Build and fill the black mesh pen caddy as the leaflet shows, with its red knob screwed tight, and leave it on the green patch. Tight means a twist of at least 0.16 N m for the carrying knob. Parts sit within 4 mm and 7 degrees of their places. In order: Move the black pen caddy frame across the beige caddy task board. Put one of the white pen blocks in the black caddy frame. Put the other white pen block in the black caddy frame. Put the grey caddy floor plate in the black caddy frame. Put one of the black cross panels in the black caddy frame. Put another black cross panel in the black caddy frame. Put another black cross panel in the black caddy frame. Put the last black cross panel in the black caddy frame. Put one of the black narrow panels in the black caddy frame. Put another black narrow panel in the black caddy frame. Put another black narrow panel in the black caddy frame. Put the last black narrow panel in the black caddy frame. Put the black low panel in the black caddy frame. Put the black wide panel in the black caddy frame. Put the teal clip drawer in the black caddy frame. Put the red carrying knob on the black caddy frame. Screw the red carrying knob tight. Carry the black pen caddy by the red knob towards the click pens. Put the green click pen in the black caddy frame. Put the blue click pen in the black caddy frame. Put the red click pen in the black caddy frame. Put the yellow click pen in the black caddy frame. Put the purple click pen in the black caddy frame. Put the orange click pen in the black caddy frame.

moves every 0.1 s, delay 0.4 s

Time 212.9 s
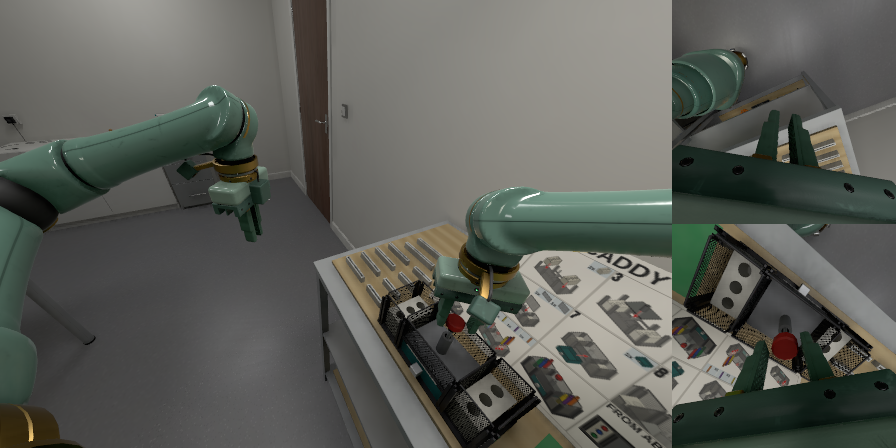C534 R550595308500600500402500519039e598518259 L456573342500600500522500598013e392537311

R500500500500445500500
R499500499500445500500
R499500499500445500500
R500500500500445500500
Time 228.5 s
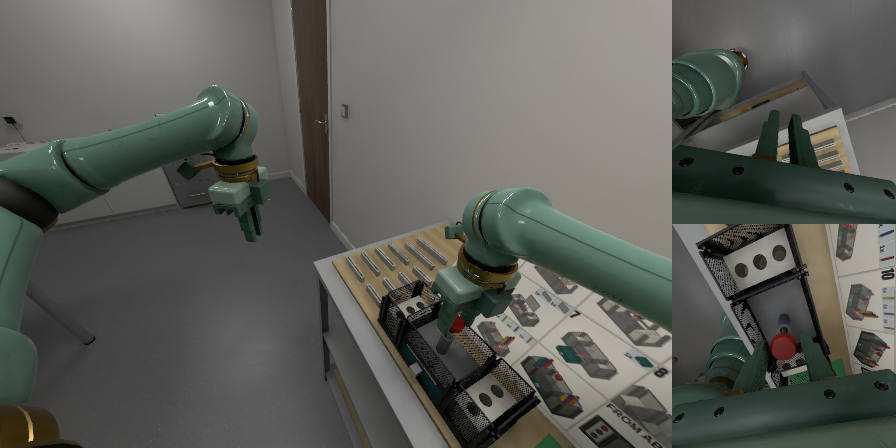C534 R550595308500600500588500547039e603557262 L456573342500600500522500598013e393537311

R499499500500498500500
R500500500500500500461
R500500499
R500500499500501500500
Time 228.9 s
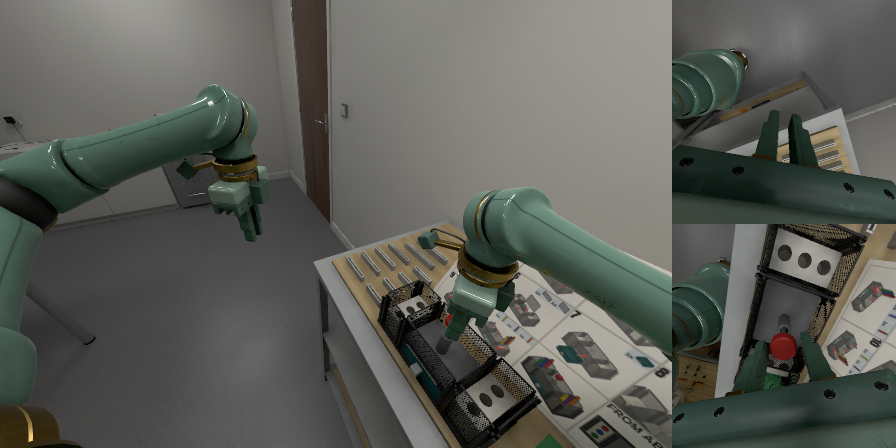C534 R550595308501600500555500584039e601562262 L456572341500600499522500598013e392537311

hold
R501500500500502500500
R500501500500508500500
R501503500500517500500
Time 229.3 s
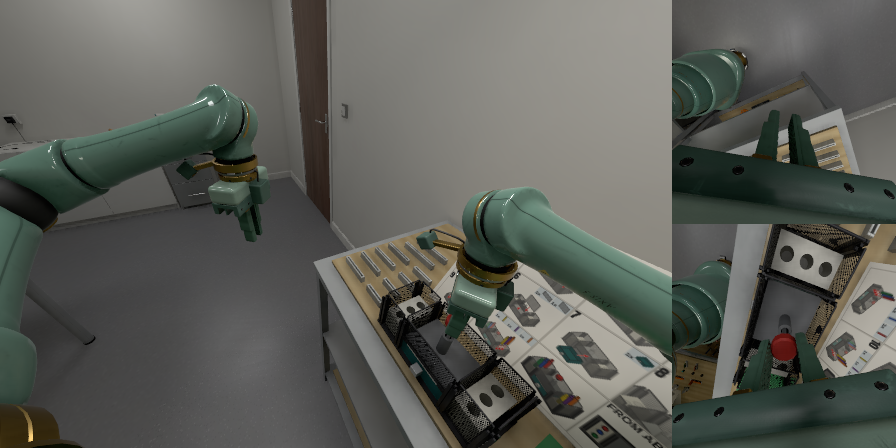C534 R550595308500600500555500584028e601562262 L456572341500600499522500598013e393537311

R501503499500533500500
R501503499500547499500e504488499
R501503499500554499500
R500503499500555499500
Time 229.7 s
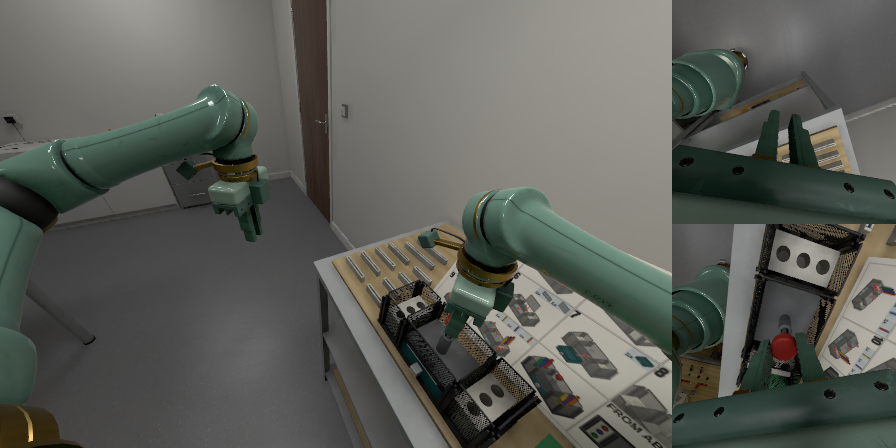C534 R550595308500600500561500579028e601561262 L456572342500600500522500598013e393537311

R500504499499556499500
R500504499499556499500
R500504499499556499500
R500504499499555499500
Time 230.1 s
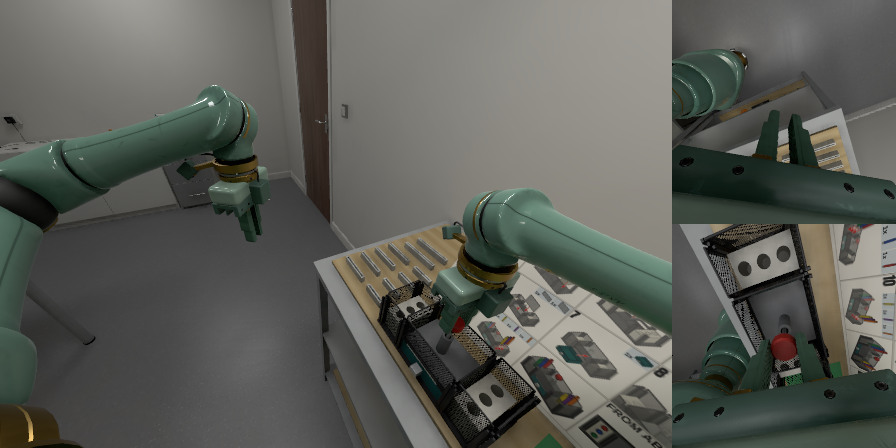C534 R550595308500600500599500514028e603554262 L456572342500600500522500598013e393537311

R500504499499555499500e500485500
R500504499499555499500
R500504499499556499500
R500504499499556499500
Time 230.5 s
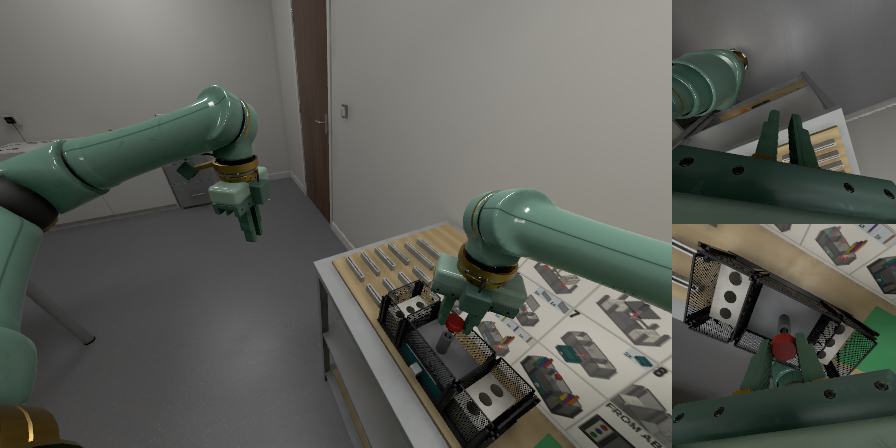C534 R550595308500600501585501447028e604547262 L456572342500600500522500598013e393537311

R500504499499556499500
R500504499499556499500
R500504499499556499500
R500504500499555500500
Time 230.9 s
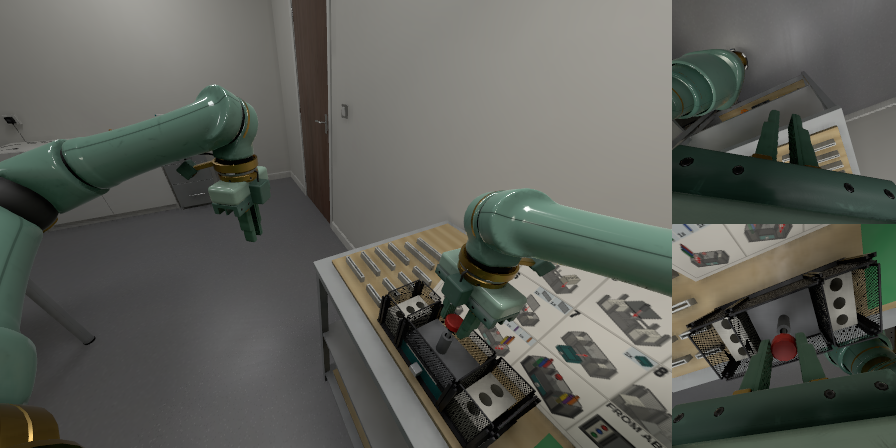C534 R550595308500600501521501402028e605540261 L456572342500600500522500598013e393537311

R500504500499555500500
R500504500499556500500
R500504500499556500500
R501504500499556500500
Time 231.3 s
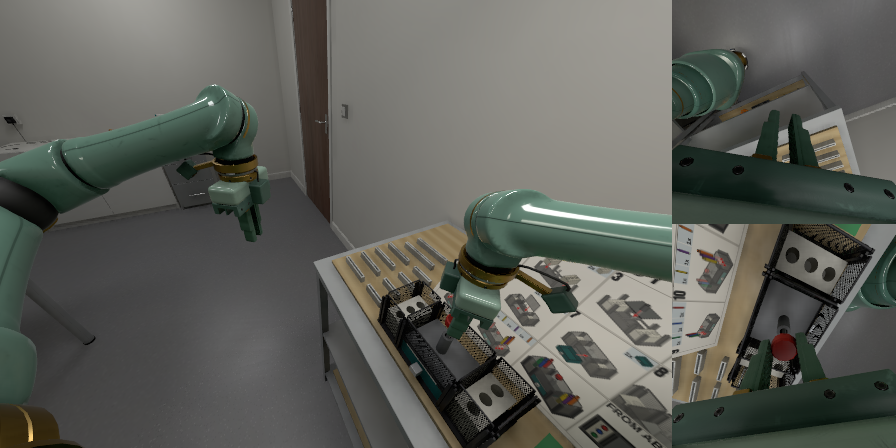C534 R550595308500600501436501423028e603529260 L456572342500600500522500598013e393537311

R501504500499556500500
R501504500499556499500
R501504500499556499500
R502504500499552499500
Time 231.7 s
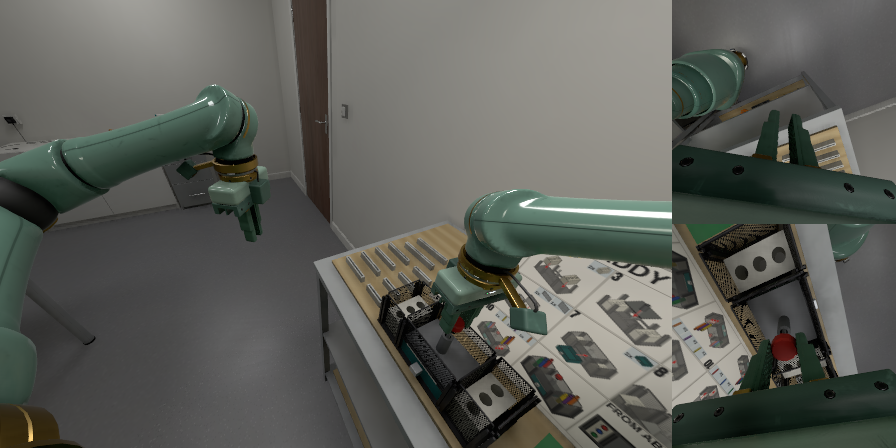C534 R550595308500600501402500482028e601523260 L456572342500600500522500598013e393537311

R502504500500533499500
R502504500500513499500
hold
hold
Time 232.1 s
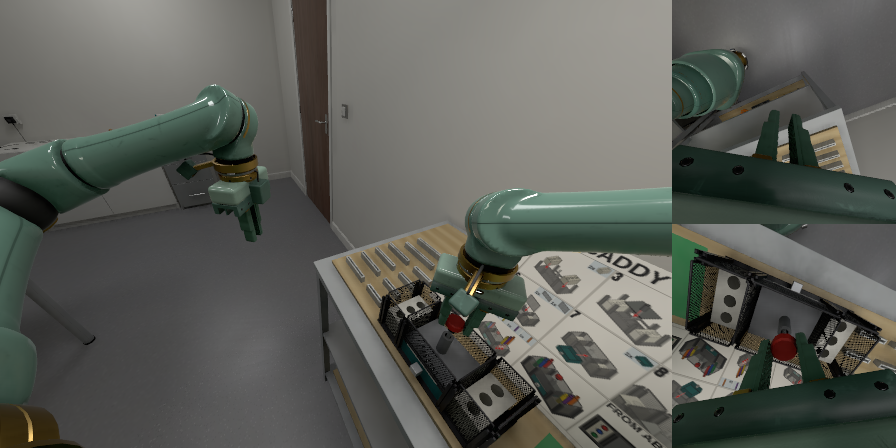C534 R550595308500600500419500558028e597515260 L456572342500600500522500598013e393537311

R502504500499500499511
hold
hold
hold
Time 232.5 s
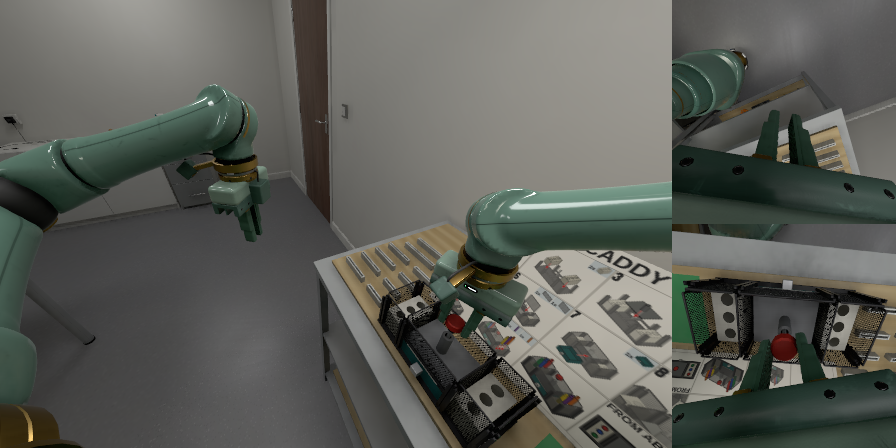C534 R550595308500600501432500573028e595512259 L456572342500600500522500598013e393537311

R500498499500499500500
R500497499500494500500
R500497500500485500500
R500499500500469501500
